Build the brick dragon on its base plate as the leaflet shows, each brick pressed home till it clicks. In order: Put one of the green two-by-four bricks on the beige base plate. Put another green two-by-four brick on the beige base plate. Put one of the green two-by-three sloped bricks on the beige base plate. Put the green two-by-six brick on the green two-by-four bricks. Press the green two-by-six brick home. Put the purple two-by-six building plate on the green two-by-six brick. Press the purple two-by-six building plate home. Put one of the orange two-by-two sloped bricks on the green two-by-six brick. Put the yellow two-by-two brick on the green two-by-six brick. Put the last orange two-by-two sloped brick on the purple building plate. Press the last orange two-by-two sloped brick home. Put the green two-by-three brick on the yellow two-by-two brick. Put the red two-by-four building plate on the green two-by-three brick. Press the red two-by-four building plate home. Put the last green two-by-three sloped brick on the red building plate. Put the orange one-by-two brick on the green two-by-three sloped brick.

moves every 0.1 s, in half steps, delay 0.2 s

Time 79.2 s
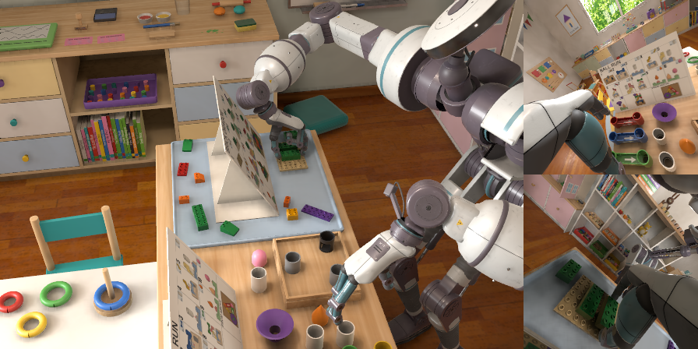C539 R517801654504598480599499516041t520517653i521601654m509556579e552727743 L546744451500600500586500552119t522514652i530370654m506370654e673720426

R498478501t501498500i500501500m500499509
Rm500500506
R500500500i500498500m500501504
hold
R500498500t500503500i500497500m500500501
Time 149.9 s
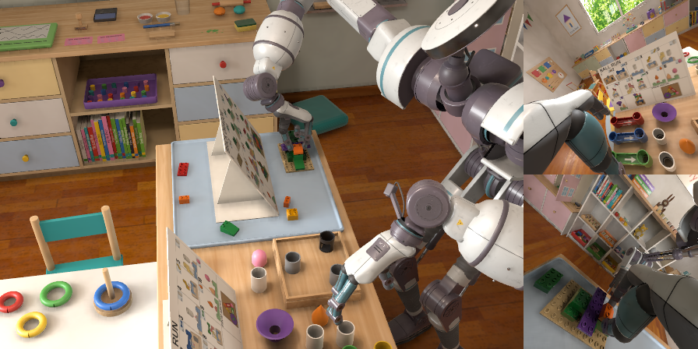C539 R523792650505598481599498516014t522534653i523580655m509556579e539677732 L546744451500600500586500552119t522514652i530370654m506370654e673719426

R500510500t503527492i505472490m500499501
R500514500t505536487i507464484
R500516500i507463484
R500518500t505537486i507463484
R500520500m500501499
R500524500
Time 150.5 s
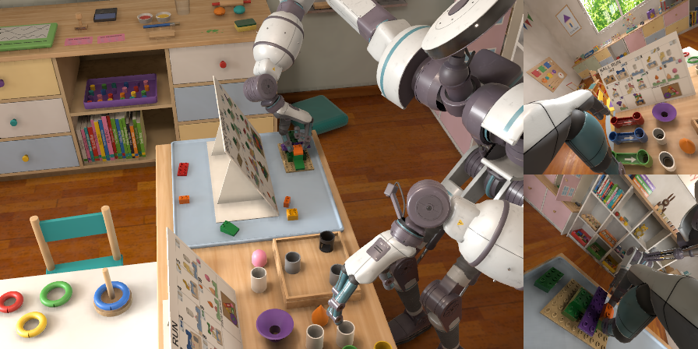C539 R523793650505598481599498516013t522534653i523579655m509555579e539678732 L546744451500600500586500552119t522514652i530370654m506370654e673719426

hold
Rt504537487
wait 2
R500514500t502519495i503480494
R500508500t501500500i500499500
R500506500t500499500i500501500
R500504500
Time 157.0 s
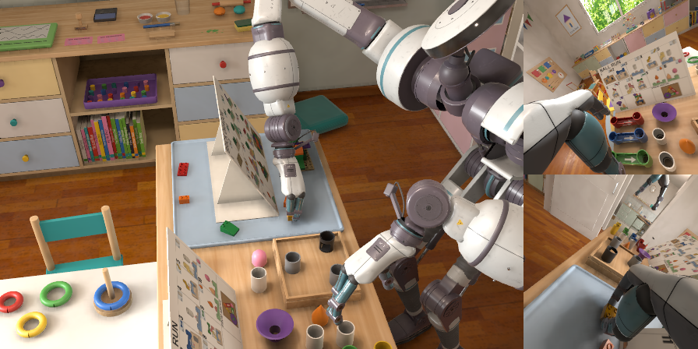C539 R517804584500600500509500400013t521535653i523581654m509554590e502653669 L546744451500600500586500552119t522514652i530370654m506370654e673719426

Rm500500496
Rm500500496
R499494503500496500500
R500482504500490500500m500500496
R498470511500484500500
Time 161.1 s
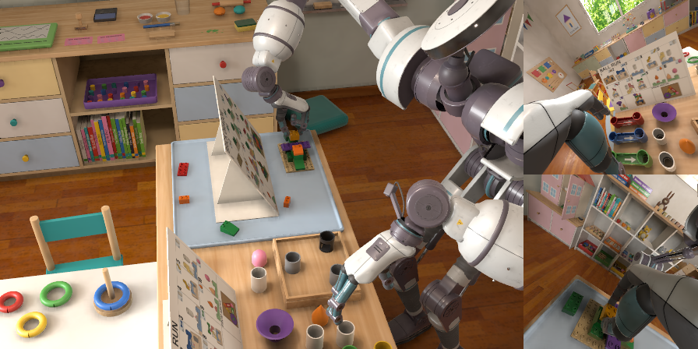C539 R520790666502600498599498515013t522535653i524581654m509556579e541665728 L546744451500600500586500552119t522514652i530370654m506370654e673720426

hold
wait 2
Rt504518495
hold
hold
R500502500
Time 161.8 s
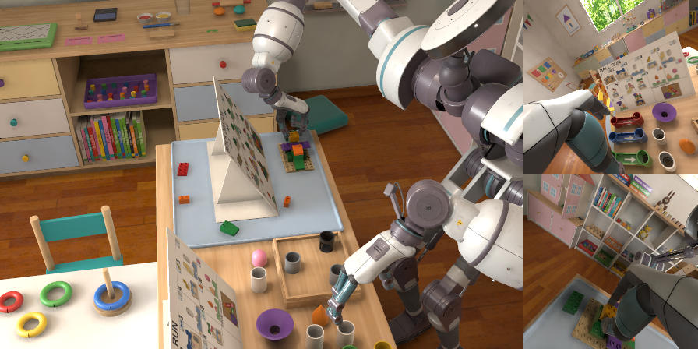C539 R520790666502600498599499515013t522535653i524581654m509556579e541665728 L546744451500600500586500552119t522514652i530370654m506370654e673720426

R501502497
R501504497
R500506500
R500506500
R500506500
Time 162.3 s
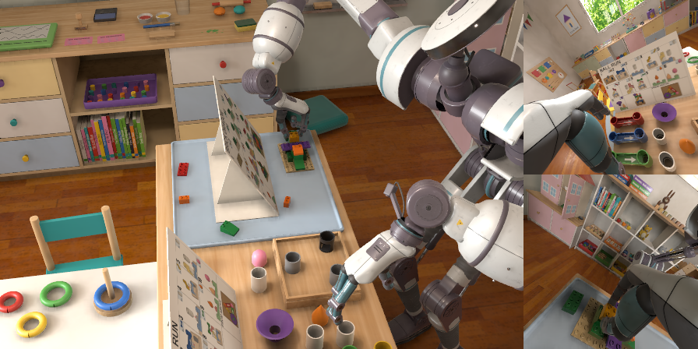C539 R520791666502600498599499515013t524535653i524581654m509556579e541666728 L546744451500600500586500552119t522514652i530370654m506370654e673720426

R500506500
R500506500
Rt501518495
hold
hold
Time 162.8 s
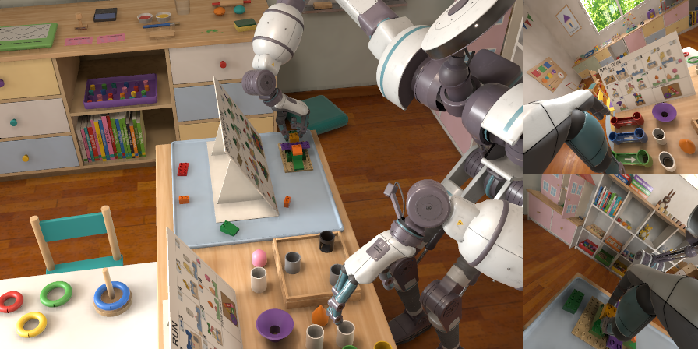C539 R520792666502600498599499515013t523535653i524581654m509556579e540667728 L546744451500600500586500552119t522514652i530370654m506370654e673720426

R500510500t503527491i504474491
R500514500t504535487i506466487
R500518500t504536486
R500518500
R500520500t503535486i507465486
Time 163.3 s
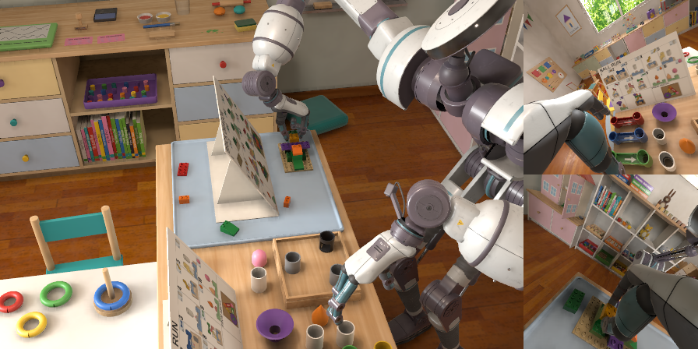C539 R520793666502600498599499515012t523536653i523581654m509556579e540667729 L546744451500600500586500552119t522514652i530370654m506370654e673720426

R500524500
R500526500
hold
hold
hold
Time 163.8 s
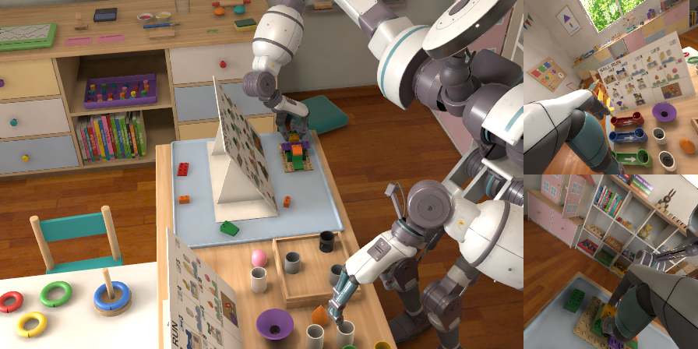C539 R520793666502600498599499515012t523536652i523581654m509556579e540668729 L546744451500600500586500552119t522514652i530370654m506370654e673720426

R500514500t501518495i503482495
R500506500t499500500i500499500
R500504500500500500500t500499500i500501500
hold
R502500499t501500500
R500494500t500499500i500500499
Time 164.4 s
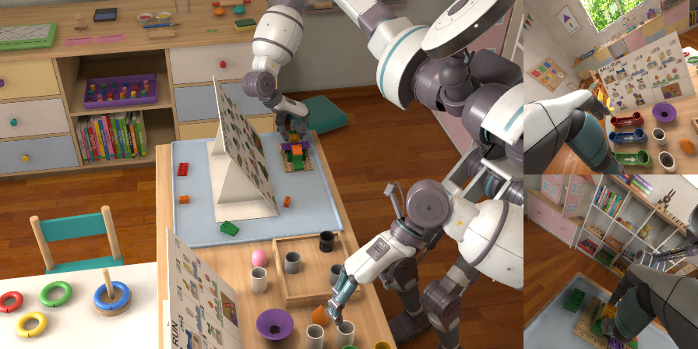C539 R520794666502600498599499515015t523534653i523584655m509556579e540668728 L546744451500600500586500552119t522514652i530370654m506370654e673720426

R497480497t500495500i499504500m500500501
R493464494t499491500i499508500m500499506
R484442487m500500507
R472424478t499496500i500503500m500500507
R461414470m500500507
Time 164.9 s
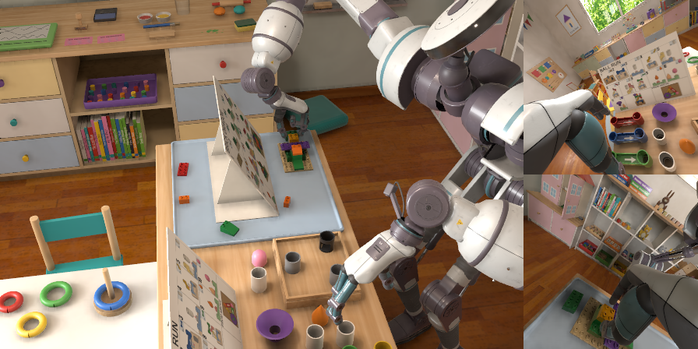C539 R519788665502600498599499515024t522528653i522589654m509555582e541665728 L546744451500600500586500552119t522514652i530370654m506370654e673720426

R455412466m500499506e500496500
R449412462497500499500m500499505
R444414460m500500502
R443418458m500500501
R440420455497500499500m500500501
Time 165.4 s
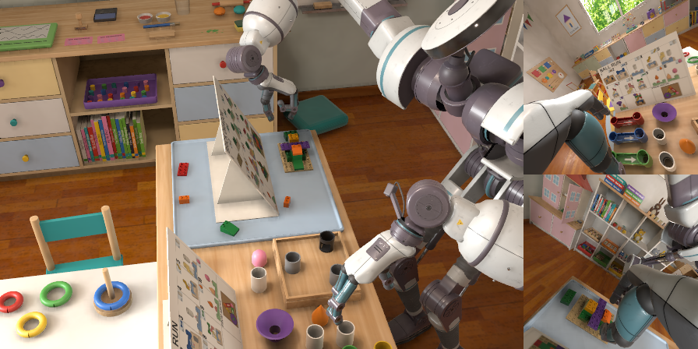C539 R508765657501600497599499515027t522525653i522591654m509555592e542662727 L546744451500600500586500552119t522514652i530370654m506370654e673719426

R436424452496500500500
R432428451496500500500
R427436451494500500500
R422442449491502499500
R417448446489502500500
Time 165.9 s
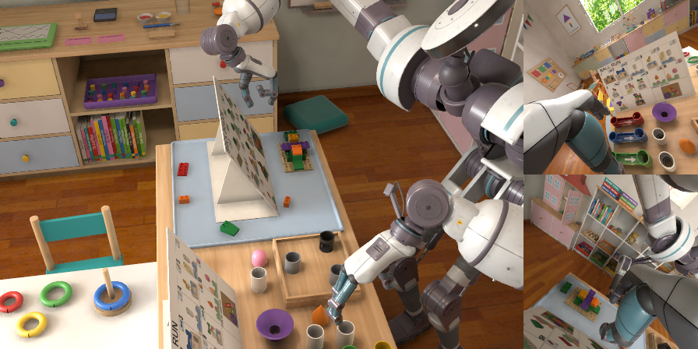C539 R491745645502600495599499516027t522525653i522591654m509554593e533660720 L546744451500600500585500552119t522514652i530370654m506370654e673719426

R415456445487500499500
R413466446485500499500
R411476447485502499500
R408486445483502500500
R407500444481502501500
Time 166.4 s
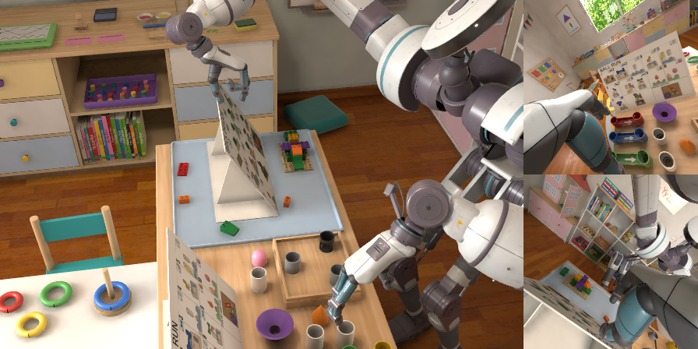C539 R469733630504599484599498515027t522525653i522591654m509554593e521652703 L546744451500600500585500552119t522514652i530370654m506370654e673719426

R408520445483502500500
R413542448483502500500
R426564452485502501500
R439582459487502501500
R454596469492500501500
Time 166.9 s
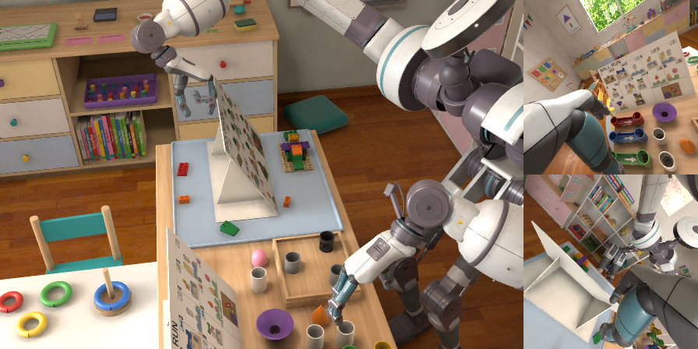C539 R446737616505595470599499513027t522525653i522591654m509554593e507655683 L546744451500600500585500552119t522514652i530370654m506370654e673719426

R467604474493500503500
R477608479494502502500
R481608484496502501500
R483610485
R486612486496500501500
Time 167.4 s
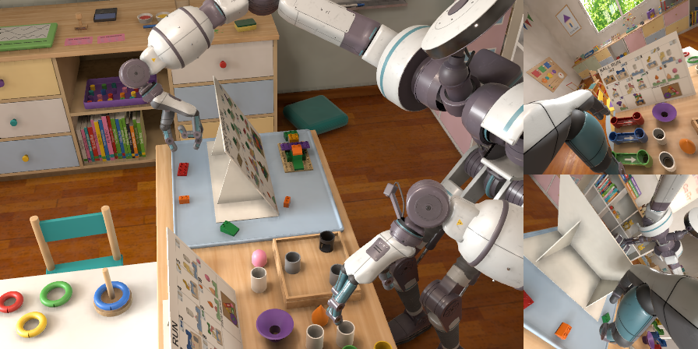C539 R436762608506593464599499513027t522525653i522591654m509554593e495668671 L546744451500600500586500552119t522514652i530370654m506370654e673719426

R486608486
R487602488496502501500
R490582491496502501500
R496562495496502501500
R497536497496500501500
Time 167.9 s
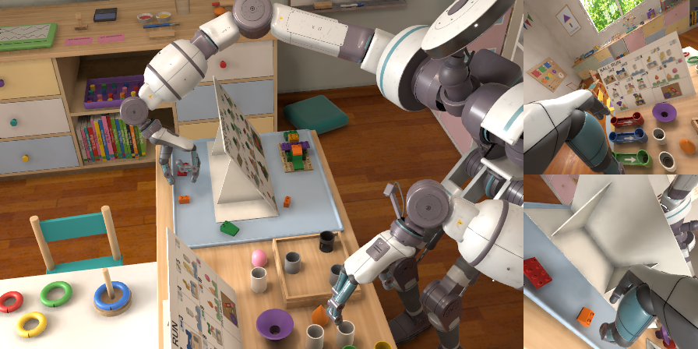C539 R433790604506592462599499513027t522525653i522591654m509554593e488682662 L546744451500600500585500552119t522514652i530370654m506370654e673719426

R500516500
R500504500498500501500
hold
hold
R500514506500502500500
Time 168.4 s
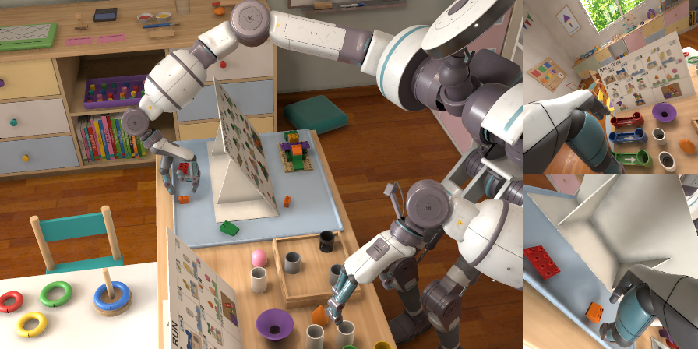C539 R432797603505591460599500512027t522525653i522591654m509554593e486688660 L546744451500600500586500552119t522514652i530370654m506370654e673719426

R502530510
R502536510500502500500
R501530504
R500520500
R499510498
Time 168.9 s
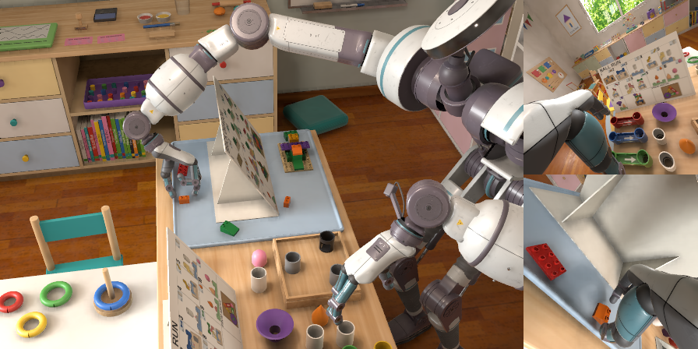C539 R432802605505591459599500511027t522525653i522591654m509554593e486691660 L546744451500600500586500552119t522514652i530370654m506370654e673719426

hold
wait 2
Rt500502500i500498500
Rt500504500i500496500
Rt500499500
Ri500496500
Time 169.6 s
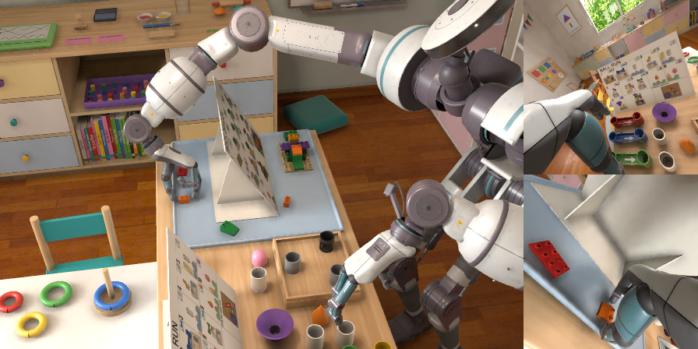C539 R432804604505591459599500511026t522526653i522590654m509554593e486692660 L546744451500600500586500552119t522514652i530370654m506370654e673719426

Ri500496500
hold
Ri501496500
Ri501496500
Ri500496500
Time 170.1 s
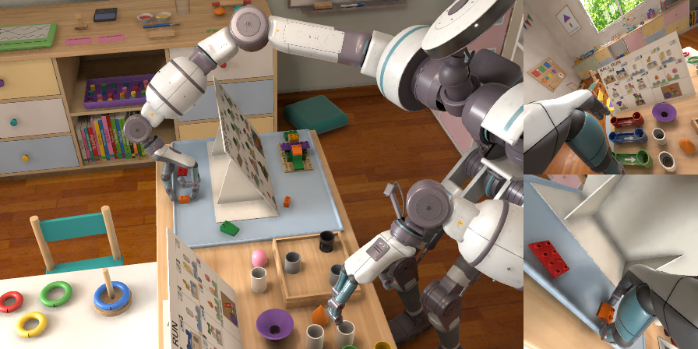C539 R432804604505591459599500511025t521525653i523584655m509554593e486692660 L546744451500600500586500552119t522514652i530370654m506370654e673719426

Ri500496500
Ri500496500
Ri501496500
Ri501496500
Ri500496500
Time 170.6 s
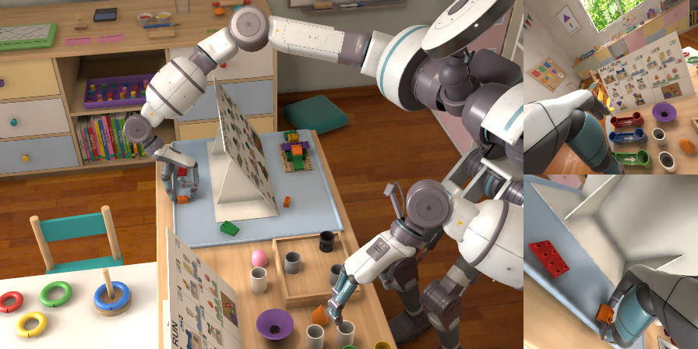C539 R432804604505591459599500511022t521525653i523578655m509554593e486692660 L546744451500600500586500552119t522514652i530370654m506370654e673719426

Ri500496500
Ri500496500
Rt500506500i500497499
Rt501513499i502492497m500500497
Rt501519497i502486495m500499496
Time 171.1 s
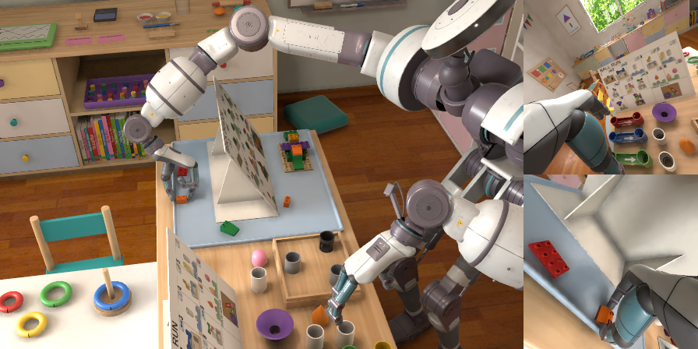C539 R432804604505591459599500511020t521524653i524573655m509555593e486692660 L546744451500600500586500552119t522514652i530370654m506370654e673719426

Rt502518496i503484494
Rt502519496i503483494m500500496
Rm500500496
Rm500500496
Rm500500496
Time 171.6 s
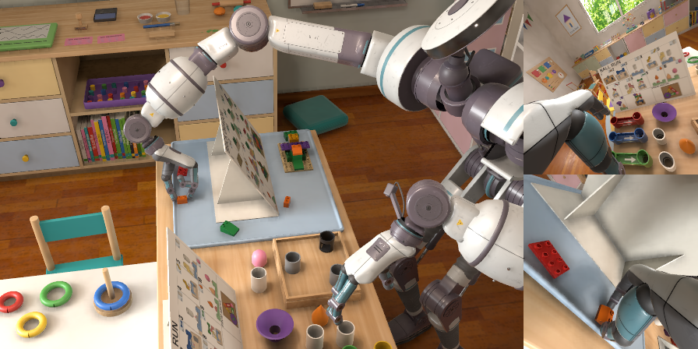C539 R432804604505591459599500511016t521527653i525573655m509554588e486692660 L546744451500600500586500552119t522514652i530370654m506370654e673719426

hold
R501496502500496500500m500500496
R501484502500490500500e501498502
R500474504500484500500m500501497
R497470510500476500500
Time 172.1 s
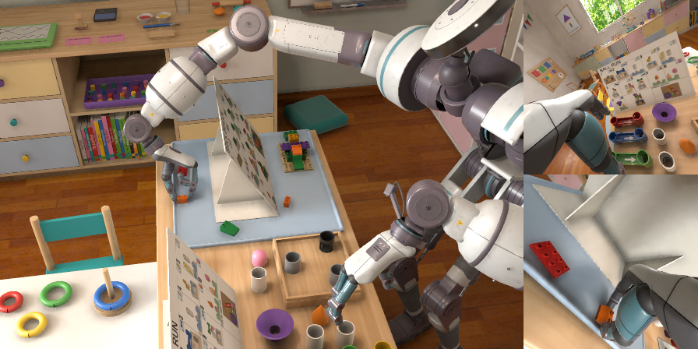C539 R432804605505591459599500513016t521527653i525573655m509554582e486692660 L546744451500600500586500552119t522514652i530370654m506370654e673719426

R495470515502468499500
R495476519502464499500
R495484521500464500500
R495490526500462500500
R496492527502462499500t503519496m500501499
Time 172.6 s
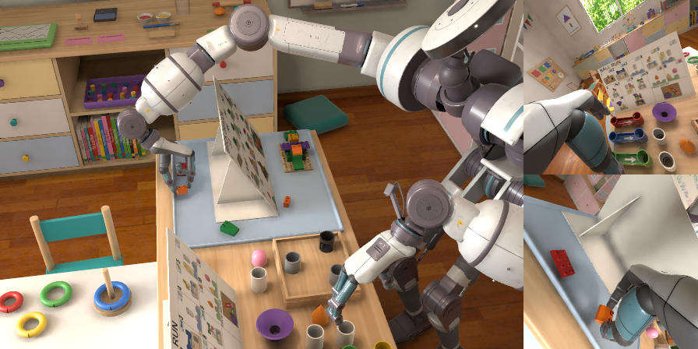C539 R432796608516591462592500538017t521527653i525573655m509555580e485690657 L546744451500600500585500552119t522514652i530370654m506370654e673720426

R496496527503462501500
R496498529503462501500
R495498532502464499500
R496498534502464499500
R495498538501462502500
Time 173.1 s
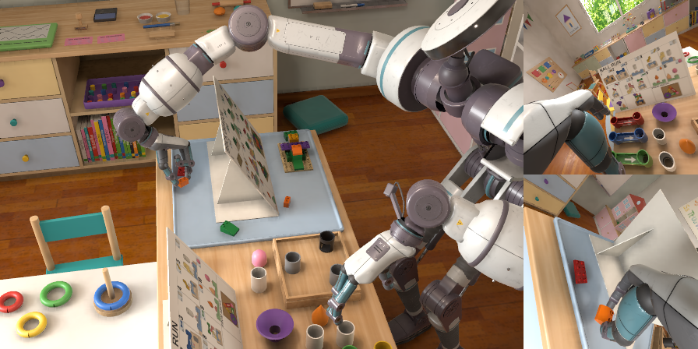C539 R431795616528591470574500567017t521527653i525573655m509556579e485689653 L546744451500600500586500552119t522514652i530370654m506370654e673720426

R497498542501462502500
R496496546502464499500
R496494557502464499500
R496492568501462502500
R497492582501462502500
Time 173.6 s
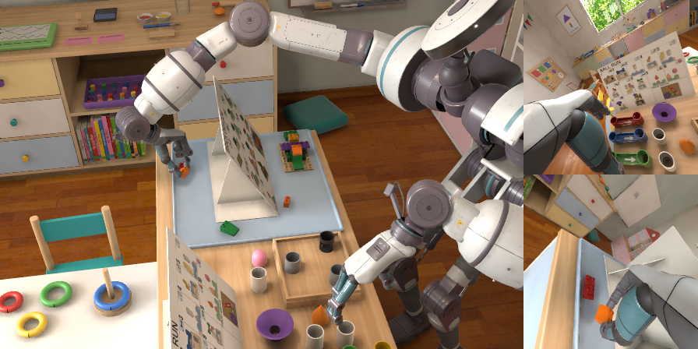C539 R431794628537591481547499588017t521527653i525573655m509556579e486685653 L546744451500600500586500552119t522514652i530370654m506370654e673720426

R499496591503464501500
R497504598503464501500e518484557
R494514595500462500500e519492561
R491524589500464500500
R493530578503466501500
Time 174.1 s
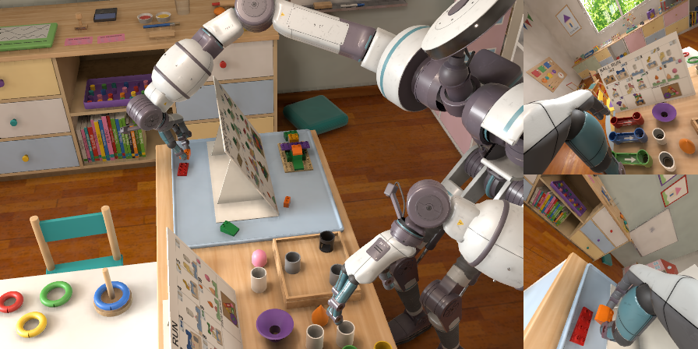C539 R430794652541591494515499599017t521527653i525573655m509556579e490680665 L546744451500600500586500552119t522514652i530370654m506370654e673720426

R496530555503470501500
R497526531501476502500
R499522513501486502500t504519496
R500520504501494502500
R500518500
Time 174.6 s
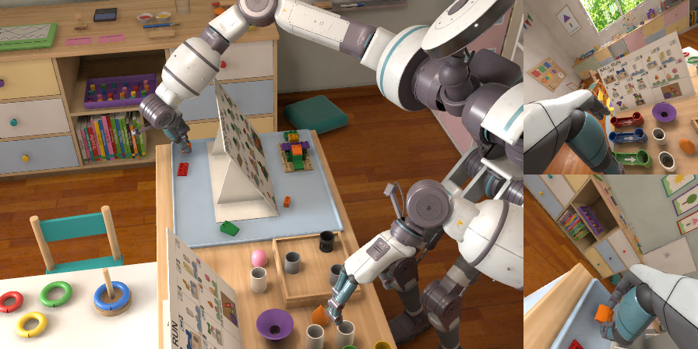C539 R429801667541591505488500599017t521527653i525573655m509556579e493680675 L546744451500600500586500552119t522514652i530370654m506370654e673719426

R500514500
R500510500
hold
hold
Rt502514497i501487496
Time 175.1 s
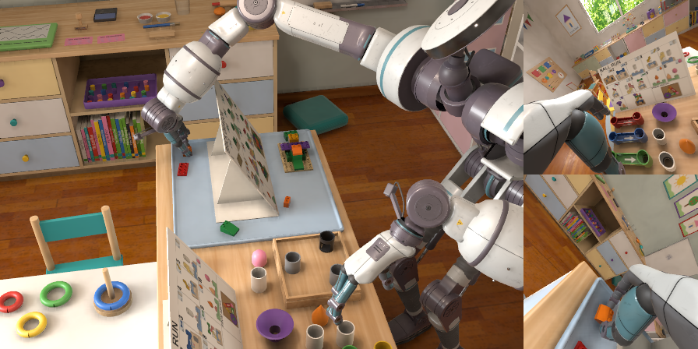C539 R429804668541591506487499599017t522528653i525574655m509556579e492681674 L546744451500600500586500552119t522514652i530370654m506370654e673719426

Rt500505499i500496499
Rt500499500i501500500
Ri501500500
Rt500499500i500500499
Ri500501500
Rt501497500i500503500
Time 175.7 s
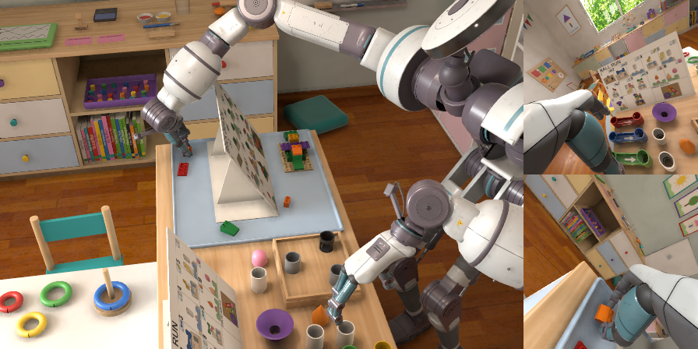C539 R429804668541591506487499599020t522525653i525576655m509556579e492682674 L546744451500600500586500552119t522514652i530370654m506370654e673719426

Rt500494500i499509500m500499504
Rt500491500i498516500m500498508
Rt499491500i497516500m500498509
Rt499495500m500499509
Rt500499500m500500506
Rt500502500
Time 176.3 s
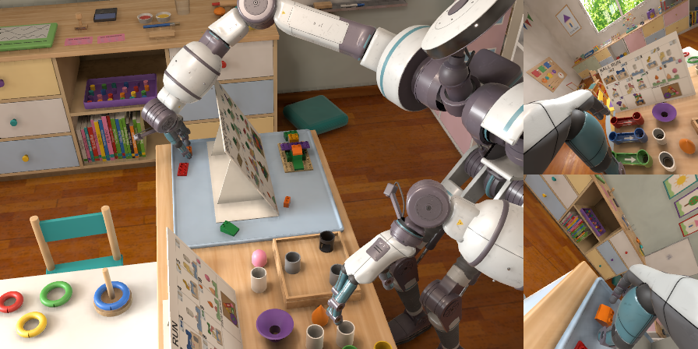C539 R429804668541591506487499599037t522516653i522593655m509554587e492682674 L546744451500600500586500552119t522514652i530370654m506370654e673719426

Rt500503500m500501502
Rt500503500
R500498500t500503500
R500496500t500503500
R500488500500506500500
R501480502501514502500
